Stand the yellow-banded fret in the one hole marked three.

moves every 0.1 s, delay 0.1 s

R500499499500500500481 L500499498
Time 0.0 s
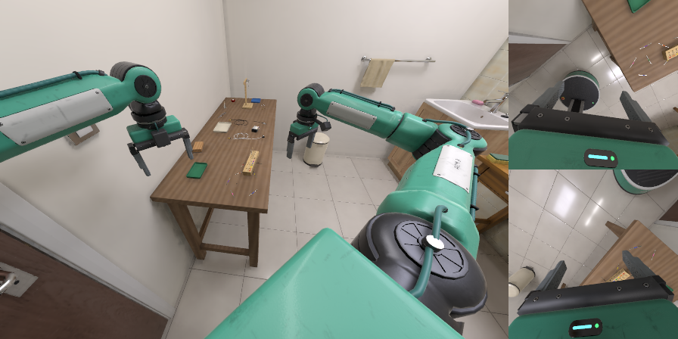C541 R547601394500600500421500439110e621559338 L441578344499600500578501562110e388535267

R493500501500501500500
R482502506500503500472
R470507511500505500500
R460512515500506500481
R453518518501507500500
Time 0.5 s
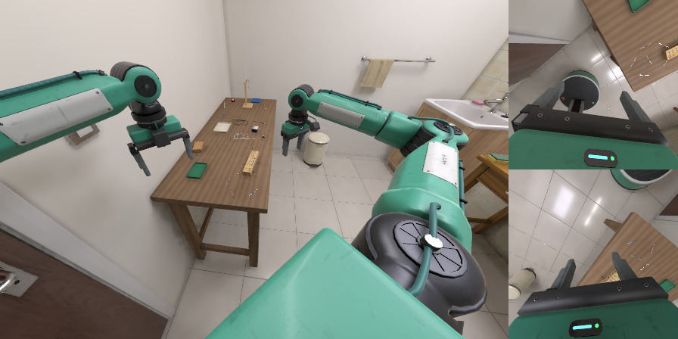C541 R538603398500600500418500443061e615560343 L441578344499600500578501562110e388535267

R448524520501508500481
R447529521501508500500
R447532521501508500480e451508528
R453532519501507500500
R462530515501506501500
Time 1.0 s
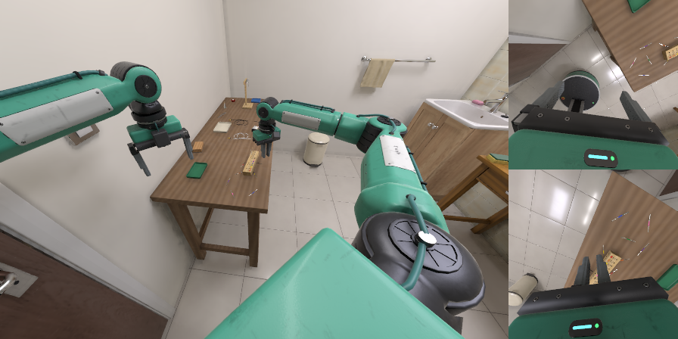C541 R512618409500600500411500455014e593563359 L441578344499600500578501562110e388535267

R473528510501505501500
R483525506
R491520502501501500500
R496514501501501500500
R499507499
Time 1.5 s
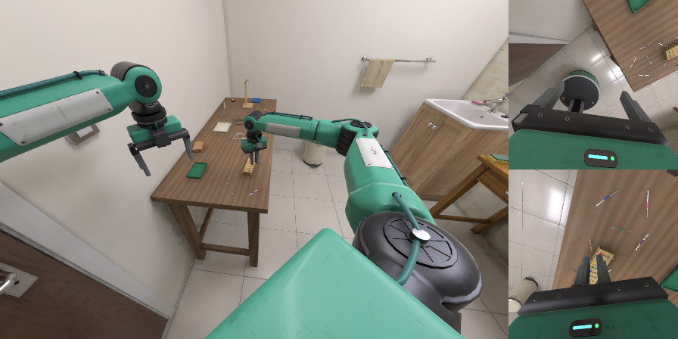C541 R501632413500600501408500461014e580569364 L441578344499600500578501562110e388535267

hold
hold
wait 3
R500498498
R500497498
hold
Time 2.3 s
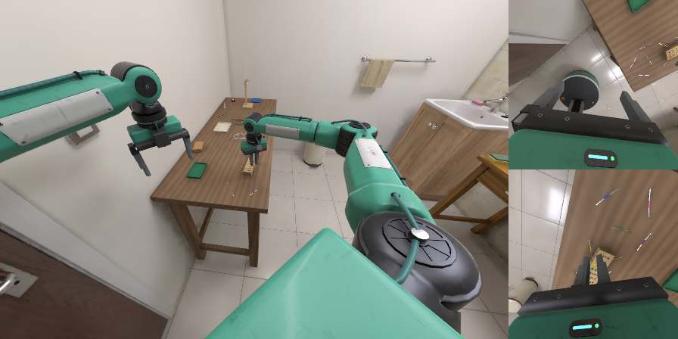C541 R501633413500600501408500461014e580569364 L441578344499600500578501562110e388535267

hold
R500500499500500500497
R501504499
R503509499
R505516499500501500500
R506521499
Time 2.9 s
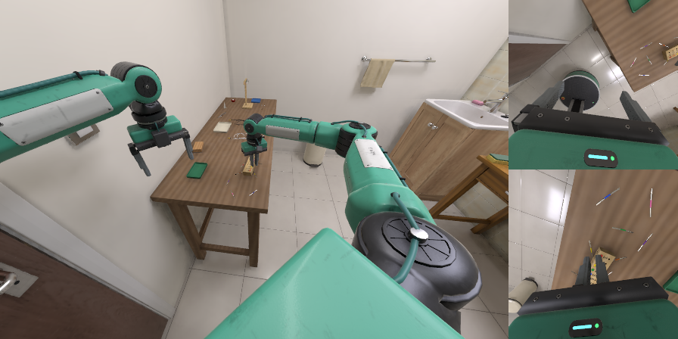C541 R501635414500600501408500461011e580570364 L441578344499600500578501562110e388535267

R505523499500501500500e498506500
R502522499e497505500
R500519499
R500516498
R500512498
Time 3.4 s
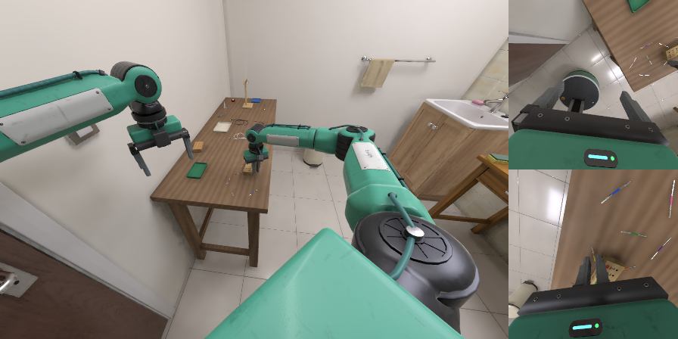C541 R503647414500600501407500462011e580573363 L441578344499600500578501562110e388535267

R500508498
R500505499
R500503499
R500502499
R500502499
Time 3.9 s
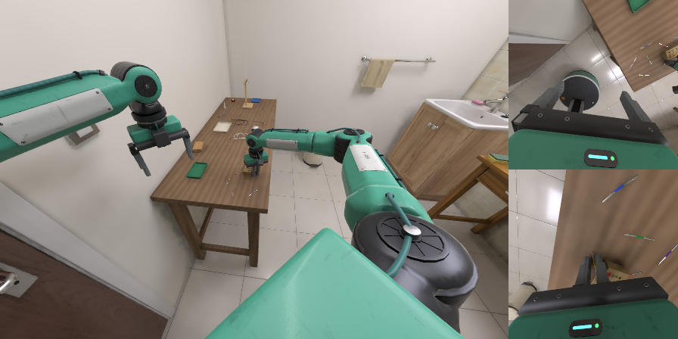C541 R503651414500600501407500462011e579575363 L441578344499600500578501562110e388535267

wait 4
R500499499
R500500499
hold
R500499499
hold
hold
hold
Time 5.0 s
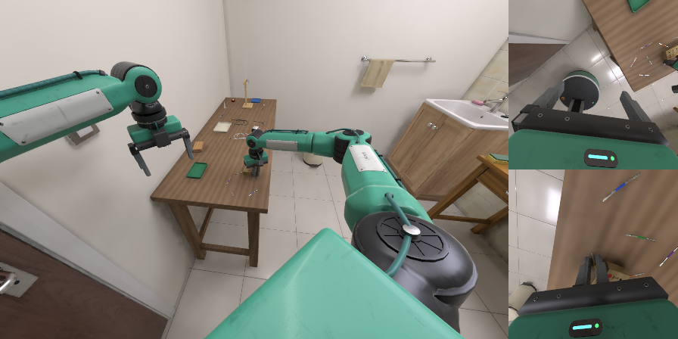C541 R503652414500600501407500462011e579576363 L441578344499600500578501562110e388535267

hold
hold
R500499499500500500489
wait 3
R500499498
R501499497
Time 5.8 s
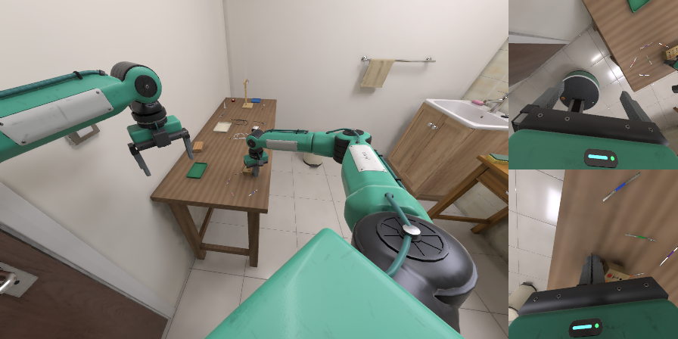C541 R503652414500600501407500462001e579576363 L441578344499600500578501562110e388535267

R503498496
R504495495
R504491495
R502486495
R501482496
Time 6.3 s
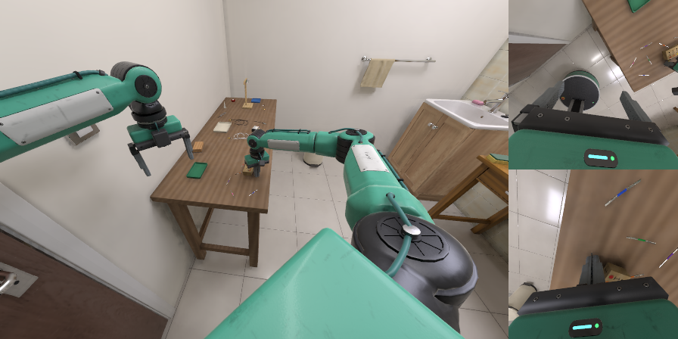C541 R505651412500600501407500462001e581575363 L441578344499600500578501562110e388535267

R501482498
R501484499
R500490499
hold
hold
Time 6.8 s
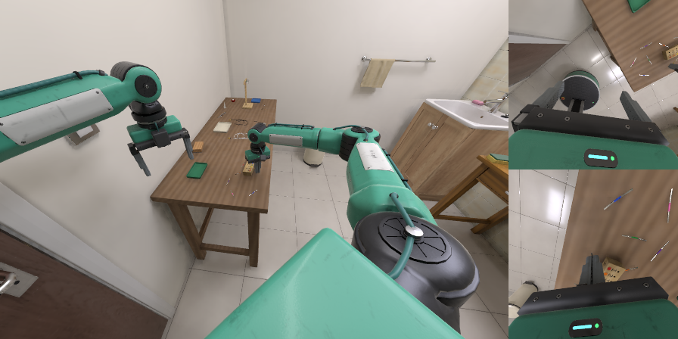C541 R505644412500600501407500462001e583572362 L441578344499600500578501562110e388535267

R500496499497504499500
R500493499493509498500
R499490500489513497500
R499488500486516496500
R499485502482520496500
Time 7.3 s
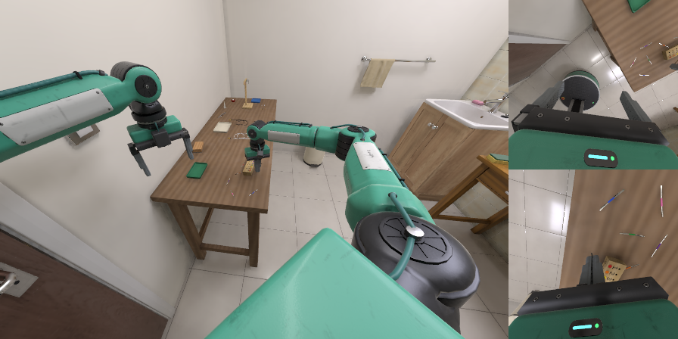C541 R505642412502600491404499473001e579573364 L441578344499600500578501562110e388535267

R500483503480522497500
R501483504479523499500
R500484506479524501500
R500485507479524503500e473505505
R500486507479523505500e475504503
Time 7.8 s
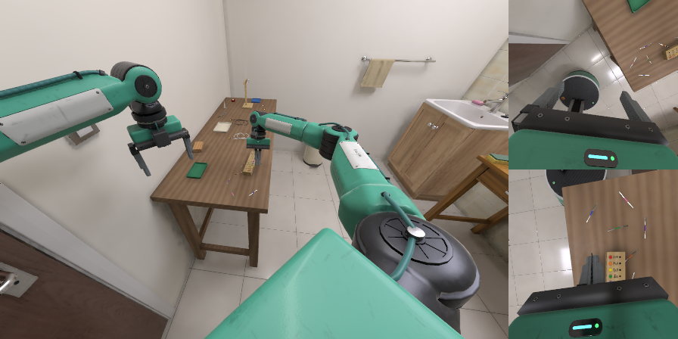C541 R505634415494590456401500513001e567574367 L441578344499600500578501562110e388535267

R500487508480523507500
R500490509481524509500
R500494509481524510500
R500497509482524512500
R500499508484523513500
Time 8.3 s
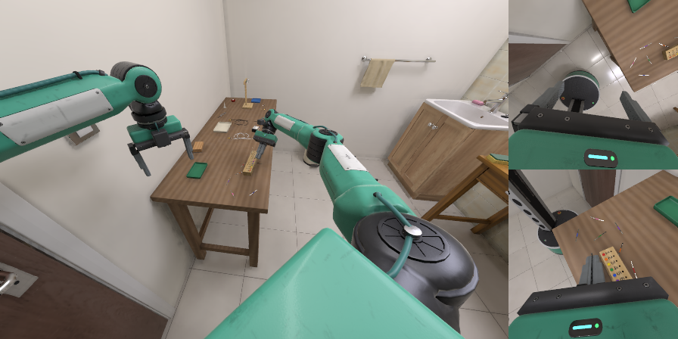C541 R505629420459565436416500554001e558578367 L441578344499600500578501562110e388535267

R500500507485523515500
R500501506486524516500
R500502506487524517500
R501502505490522517500
R500502504492519516500e524531484
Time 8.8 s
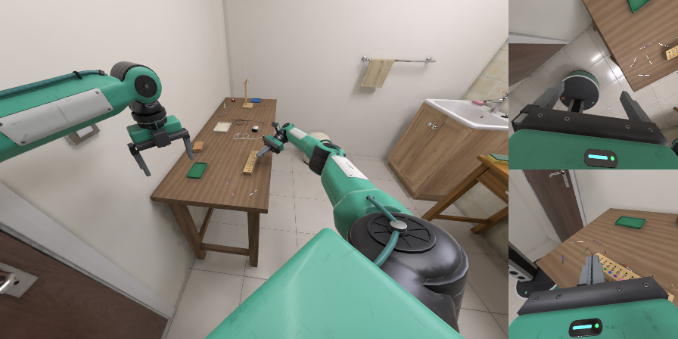C541 R505630425420532449446500584001e565590363 L441578344499600500578501562110e388535267

R500502503494516513500e517530484
R499503502496513511500
R500502501498510509500e505520489
R500503500498507507500
R500503499499505504500
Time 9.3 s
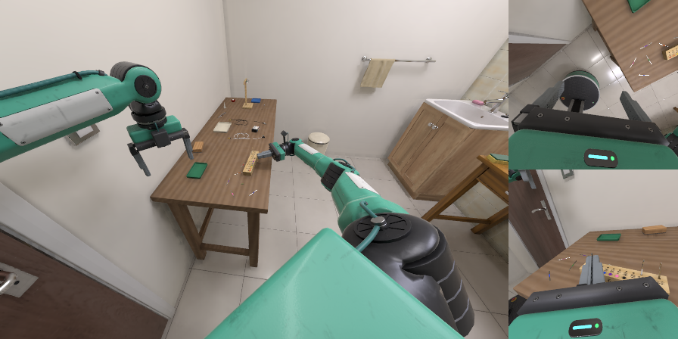C541 R505632428405507471471500596001e576603355 L441578344499600500578501562110e388535267

R499503499500503502500
R500501498e495506499
hold
hold
R500497498500500500500
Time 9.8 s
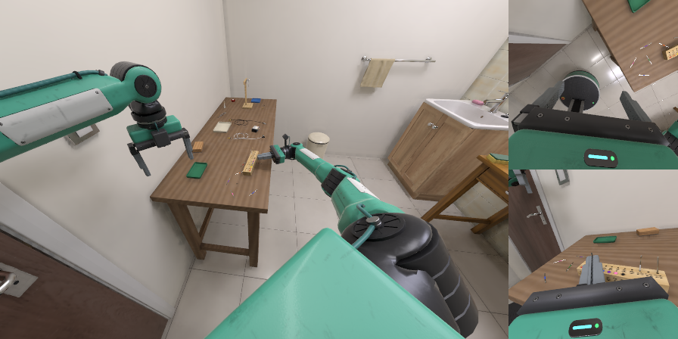C541 R505634428403503476476500597001e576607353 L441578344499600500578501562110e388535267

R499498498
R495498497
R489499495
R484499494e490509497
R480499493e487513496
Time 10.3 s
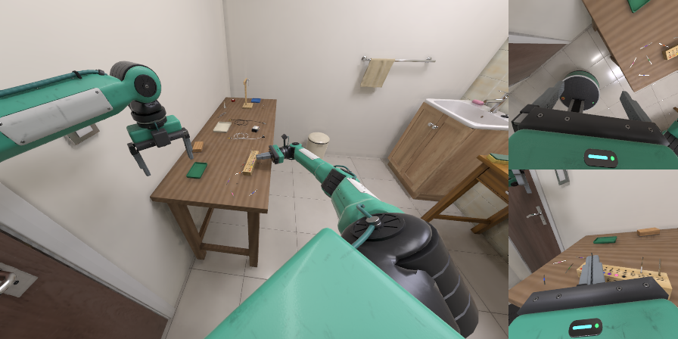C541 R503633428403503476476500597001e576608353 L441578344499600500578501562110e388535267

R479500493e487512496
R481500494
R485501494
R488500495
R491500496
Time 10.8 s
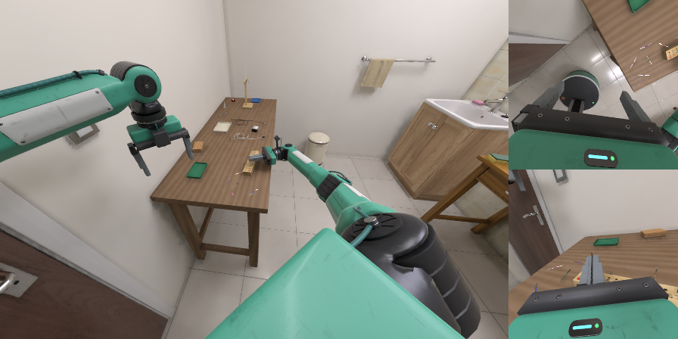C541 R494634425403503476476500597001e573613351 L441578344499600500578501562110e388535267

R494499497
R497499497
hold
hold
hold
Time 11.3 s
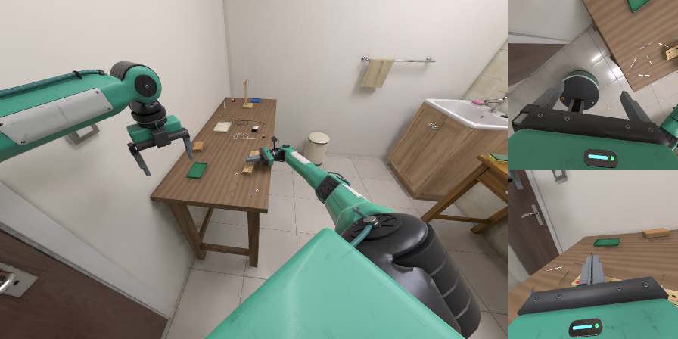C541 R491635425403503476476500597001e572614351 L441578344499600500578501562110e388535267

hold
R501500498
hold
R500500498
R499500499
hold
R500500498
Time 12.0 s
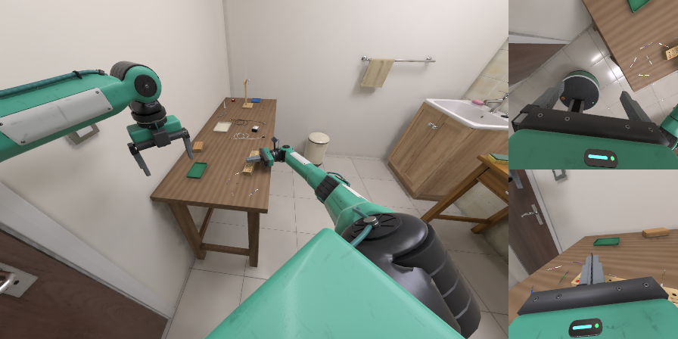C541 R491636425403503476476500597001e571614351 L441578344499600500578501562110e388535267

hold
R501500498
R500500499
R500502499
R500498498
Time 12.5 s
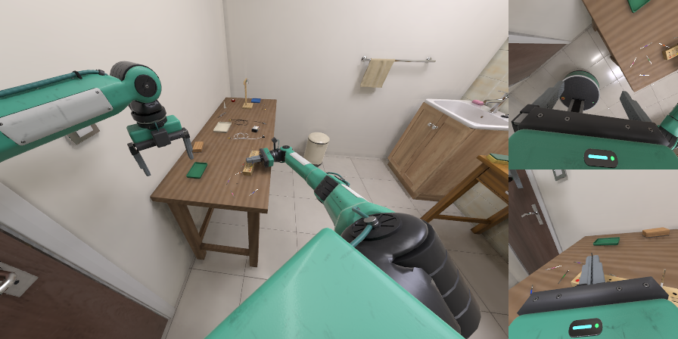C541 R491636425403502476476500597001e571614351 L441578344499600500578501562110e388535267

hold
hold
hold
hold
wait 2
R499499499
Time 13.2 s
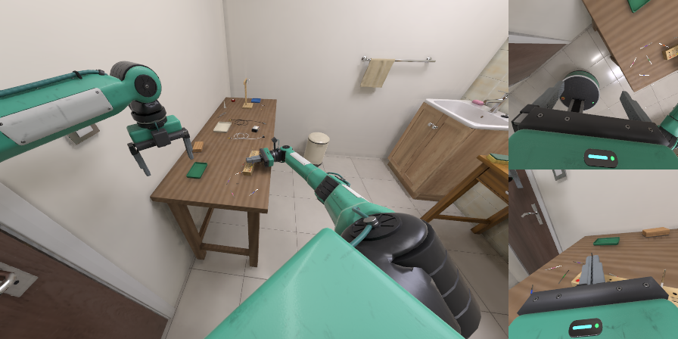C541 R491636425403503476476500597001e571614350 L441578344499600500578501562110e388535267

R499499498
hold
R501499497
R502499498
hold
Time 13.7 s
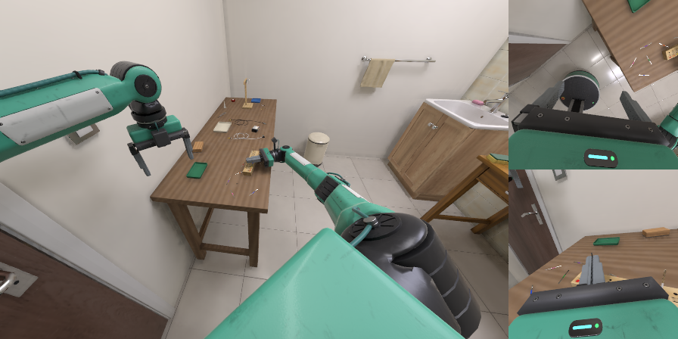C541 R491636424403503476476500597001e571614350 L441578344499600500578501562110e388535267

R501499500
R500499500
R499499500
hold
R498499498
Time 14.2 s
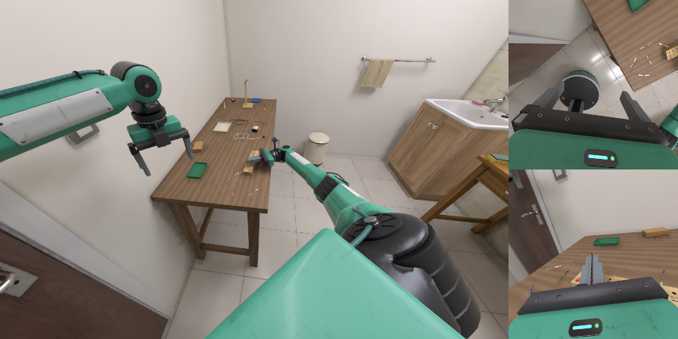C541 R491636425403503476476500597001e571614351 L441578344499600500578501562110e388535267

hold
hold
R501499498
hold
R500500498
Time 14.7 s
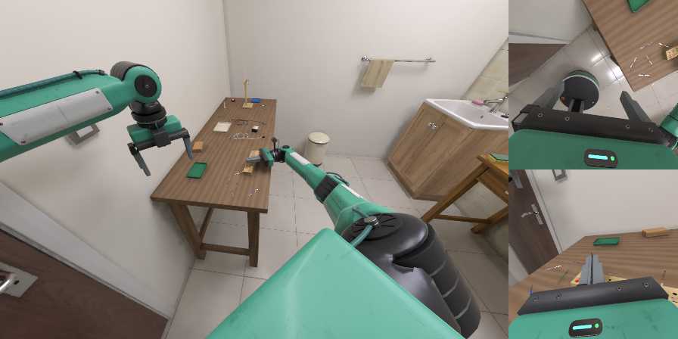C541 R491636425403503476476500597001e571614351 L441578344499600500578501562110e388535267

hold
R500498498
hold
hold
hold
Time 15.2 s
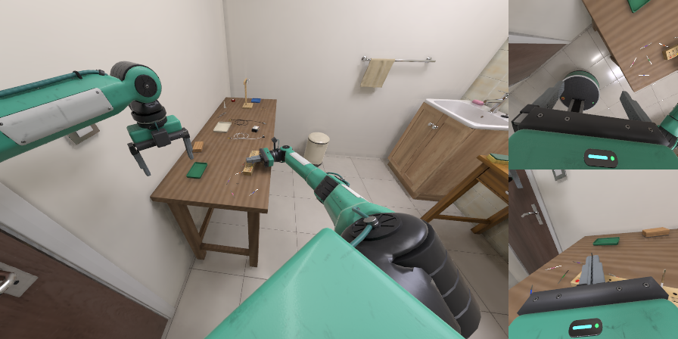C541 R491636425403503476476500597001e571614351 L441578344499600500578501562110e388535267

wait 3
R499499498
R498499498
R499499497
hold
R502499497
R502499498
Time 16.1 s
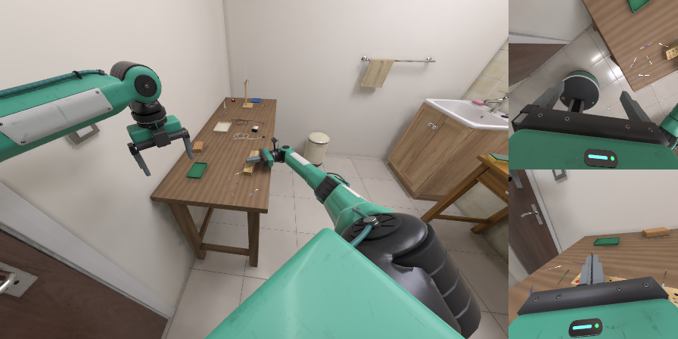C541 R491636424403503476476500597001e571614350 L441578344499600500578501562110e388535267

R502499499
R501499500
R500499501
R499499500
R498499499
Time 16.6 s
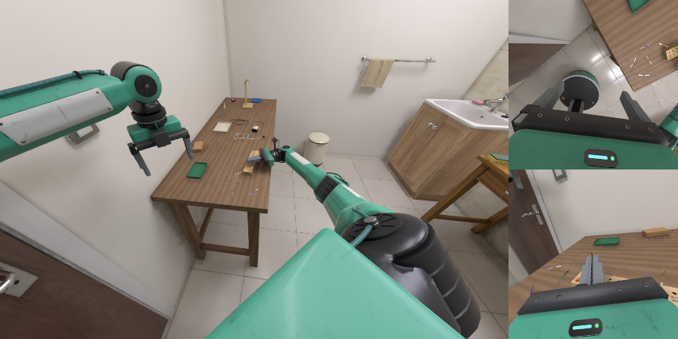C541 R491636425403502476476500597001e571614351 L441578344499600500578501562110e388535267

R500499498
hold
hold
hold
hold
hold
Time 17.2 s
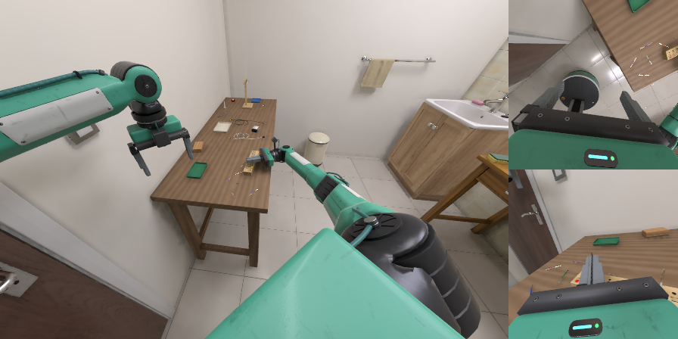C541 R491636425403503476476500597001e571614351 L441578344499600500578501562110e388535267

R500499499
R500498499
R500498498
hold
R500498497
hold
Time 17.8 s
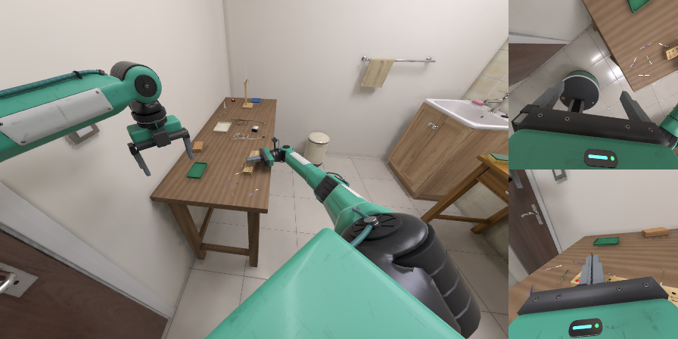C541 R491636425403503476476500597001e571614351 L441578344499600500578501562110e388535267

R500499498
hold
R500500499
R500501498
R500498498
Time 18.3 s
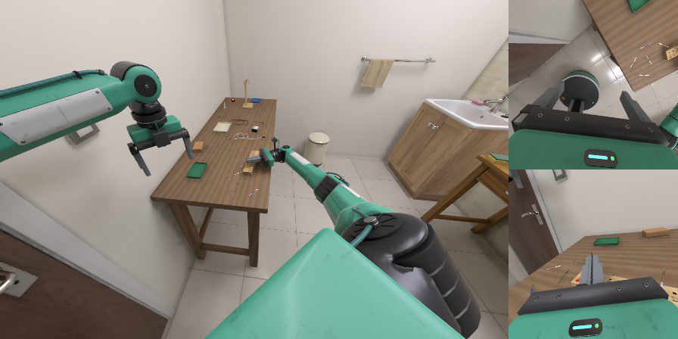C541 R491636425403502476476500597001e571614351 L441578344499600500578501562110e388535267

hold
hold
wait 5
R499498498
hold
hold
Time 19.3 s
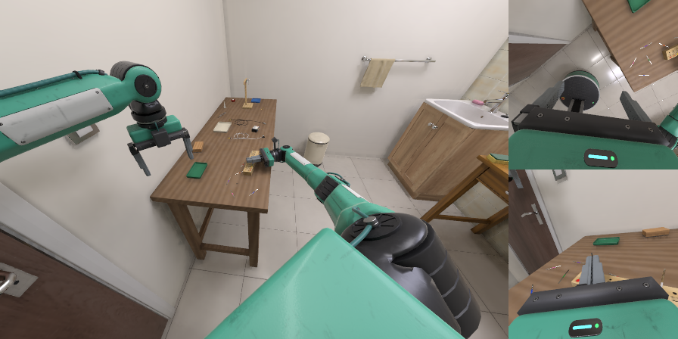C541 R491636425403503476476500597001e571614350 L441578344499600500578501562110e388535267

R500499498
hold
R500500498
hold
R500501498
R500502498
R500499498
hold
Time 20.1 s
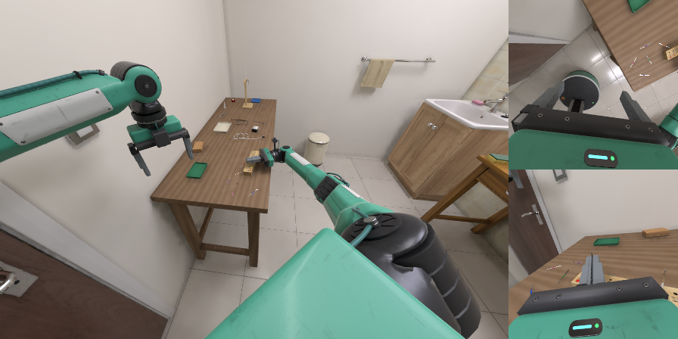C541 R491636425403502476476500597001e571614351 L441578344499600500578501562110e388535268

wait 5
R499499498
hold
hold
R500499497
R499499497
hold
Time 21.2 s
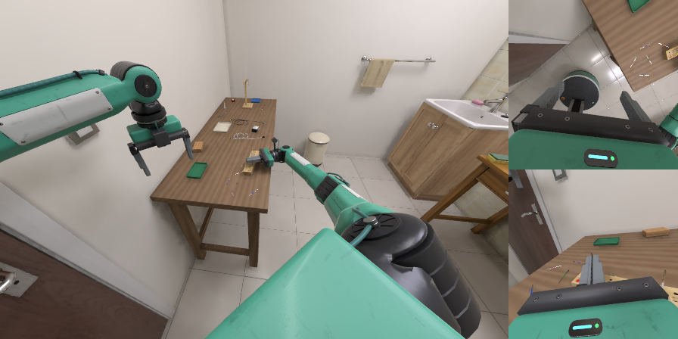C541 R491636424403503476476500597001e571614350 L441578344499600500578501562110e388535267

hold
hold
R500500498
hold
R500498498
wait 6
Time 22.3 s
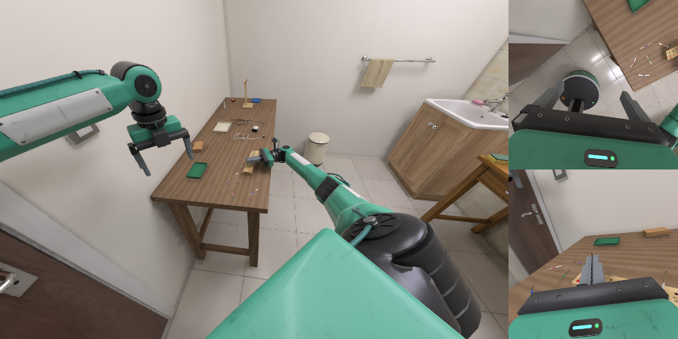C541 R491636424403503476476500597001e571614350 L441578344499600500578501562110e388535267

R499499498
hold
R500500498
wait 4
R500499499
hold
R501500497
R500500497
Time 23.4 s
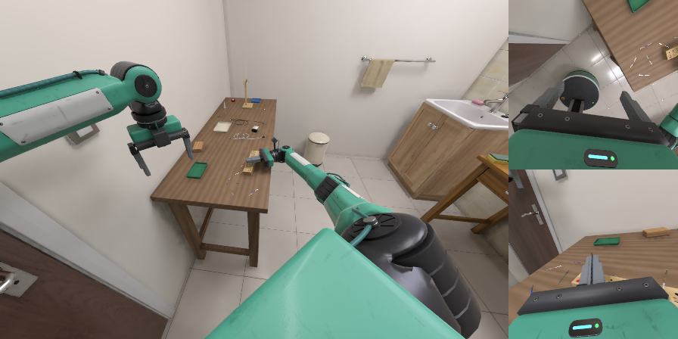C541 R491636424403503476476500597001e571614350 L441578344499600500578501562110e388535267

hold
R498499498
R497499498
R498500499
R500500499
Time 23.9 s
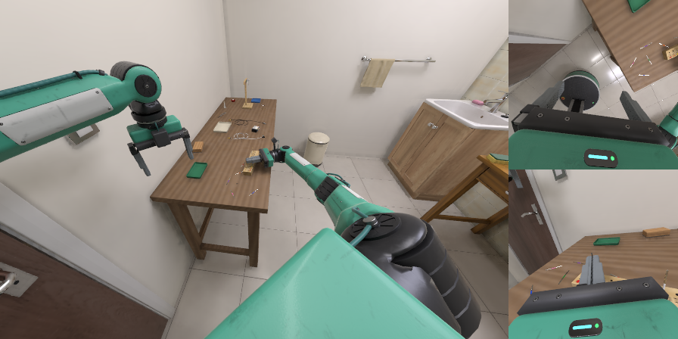C541 R490636424403503476476500597001e571615350 L441578344499600500578501562110e388535267

R501499499
R502499500
R503499500
hold
R502499499
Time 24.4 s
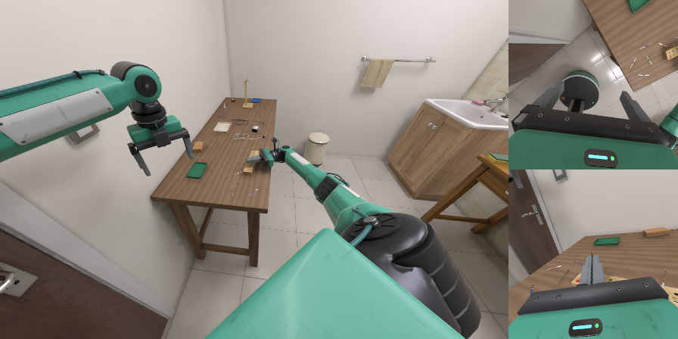C541 R491636425403502476476500597001e571614350 L441578344499600500578501562110e388535267

R502499498
R502499497
R500499496
hold
R498500496
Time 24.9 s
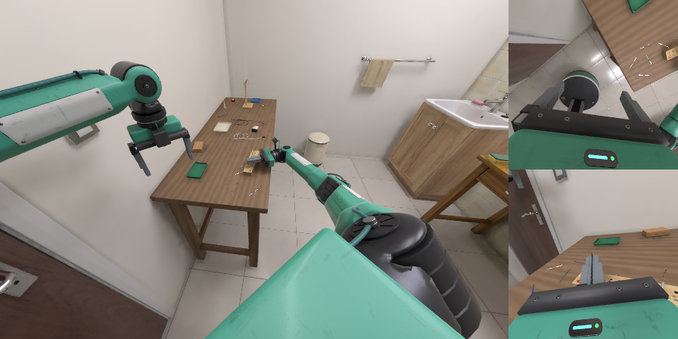C541 R491636424403503476476500597001e572615350 L441578344499600500578501562110e388535267

R498500497
R497500497
R497500497
R497500497
hold
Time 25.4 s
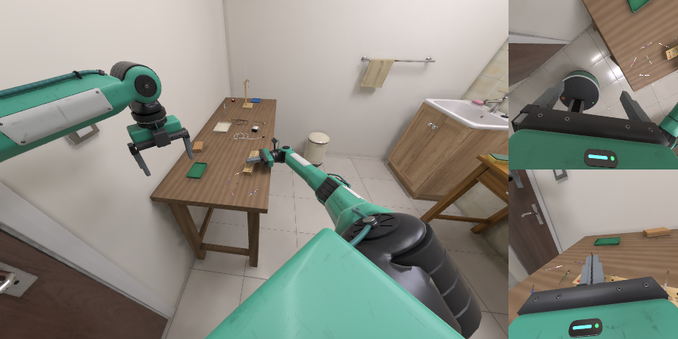C541 R491636424403503476476500597001e572615350 L441578344499600500578501562110e388535267

R497499499
R498499500
hold
R500500500
R501499501
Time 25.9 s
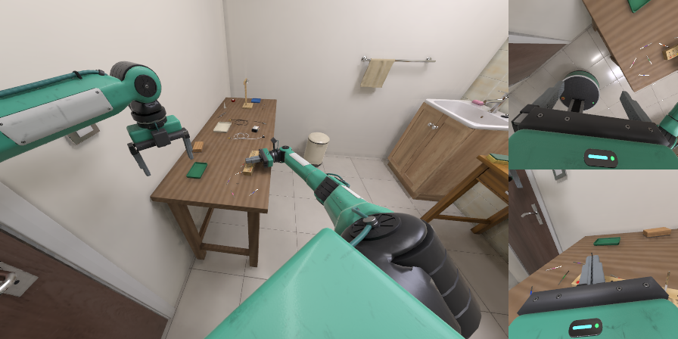C541 R490636424403503476476500597001e571615350 L441578344499600500578501562110e388535267

R501499501
R502499501
R502499501
hold
R501499499
